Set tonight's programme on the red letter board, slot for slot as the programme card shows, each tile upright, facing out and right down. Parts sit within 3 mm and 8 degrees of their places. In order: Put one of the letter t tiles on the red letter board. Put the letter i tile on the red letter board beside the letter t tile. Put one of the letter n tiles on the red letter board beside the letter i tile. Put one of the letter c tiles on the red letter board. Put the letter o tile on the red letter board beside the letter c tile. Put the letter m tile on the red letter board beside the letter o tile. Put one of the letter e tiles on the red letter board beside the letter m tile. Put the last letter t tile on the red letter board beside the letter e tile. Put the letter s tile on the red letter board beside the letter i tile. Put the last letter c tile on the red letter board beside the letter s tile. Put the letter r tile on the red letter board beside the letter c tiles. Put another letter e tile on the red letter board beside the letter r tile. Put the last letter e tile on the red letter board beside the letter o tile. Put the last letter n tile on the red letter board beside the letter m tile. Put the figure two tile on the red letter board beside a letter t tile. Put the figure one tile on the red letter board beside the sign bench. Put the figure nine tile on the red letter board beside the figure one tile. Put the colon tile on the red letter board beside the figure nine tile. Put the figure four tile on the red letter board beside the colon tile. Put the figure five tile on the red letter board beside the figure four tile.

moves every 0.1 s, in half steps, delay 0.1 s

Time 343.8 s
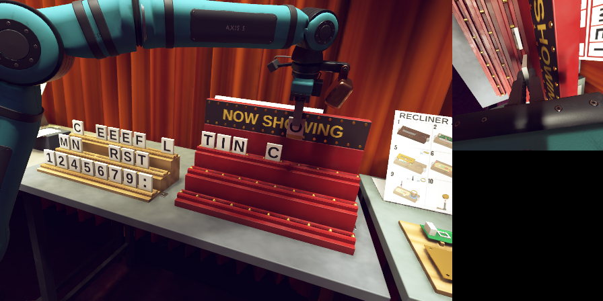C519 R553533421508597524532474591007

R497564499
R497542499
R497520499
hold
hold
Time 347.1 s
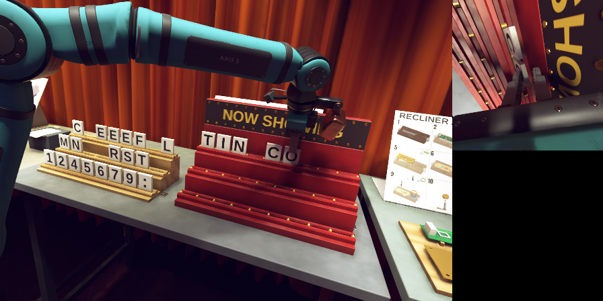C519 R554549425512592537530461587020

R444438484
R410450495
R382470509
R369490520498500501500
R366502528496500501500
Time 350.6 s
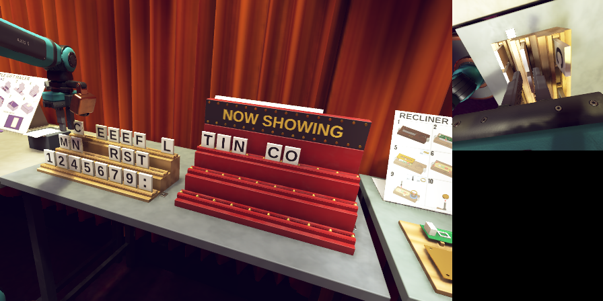C519 R367564467501600500533500594020

R488548502
R498528501
R500512500
hold
hold
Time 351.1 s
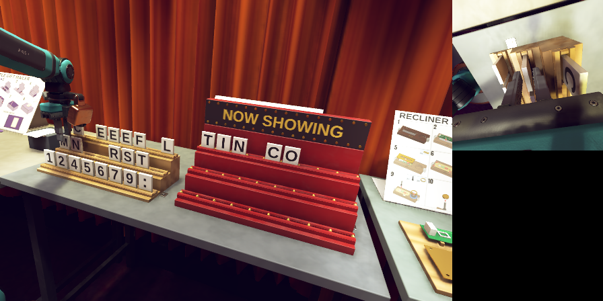C519 R365573468501600500533500594020

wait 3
R502500499
hold
hold
R501498497
hold
hold
R499498498500500500480
hold
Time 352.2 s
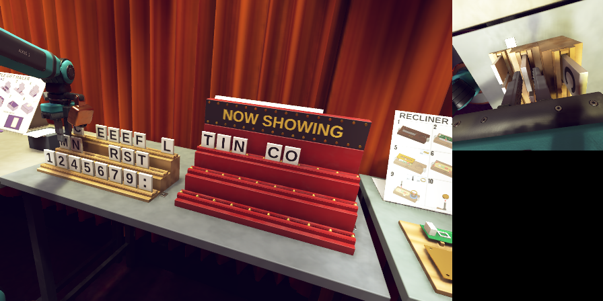C519 R365573468500600500533500594020

hold
hold
R501490497
R501478497
R499454498
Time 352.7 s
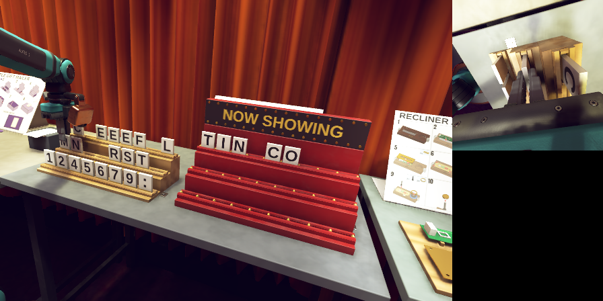C519 R365572468500600500533500594007

R499426498
R503400497
R513384495
R535388490
R566404483
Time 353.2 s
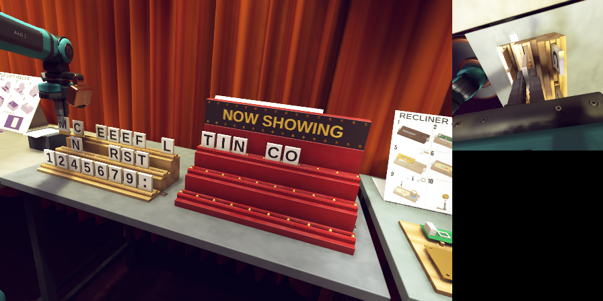C519 R366554467500600500533500595007

R595426475
R615446471502500499500
R624464468
R628474466503500497500
R629480464503500497500
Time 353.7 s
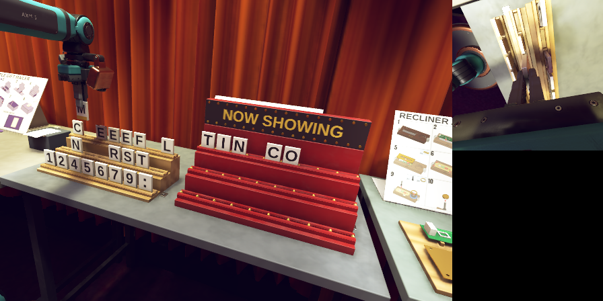C519 R388540462500600501533499595007

R629482464503500497500
R631484463503500497500
R632484465505500496500
R632484465505500496500
R630484466507500496500
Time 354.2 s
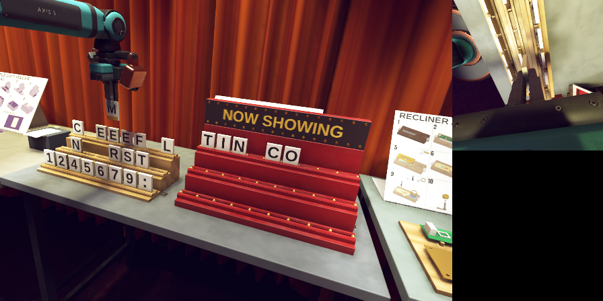C519 R416536455500600504532496595007

R629484464507500496500
R629484464507500496500
R631482464506500494500
R631484464506502494500
R629484464507500496500
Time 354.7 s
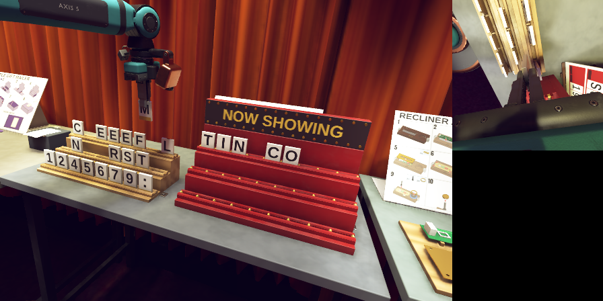C519 R445533448503600509532490594007

R629484464507500496500
R629484464507500496500
R631484464507502496500
R631484464507502496500
R629484464507500496500
